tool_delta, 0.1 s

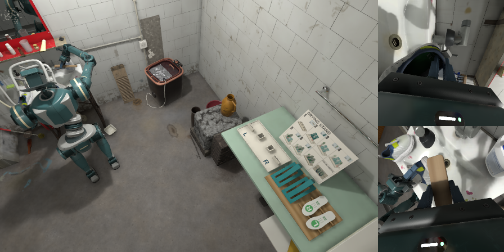R -1199 1413 1644, -54 81 -25, 4 32 95, 39. L -1316 1499 1508, -48 19 86, 6 -97 25, 11. Base. Camera 2292, 0 83 56, 100 0 0

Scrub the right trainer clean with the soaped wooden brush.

R500501500500500500490 L494492502504497496489 B500500500
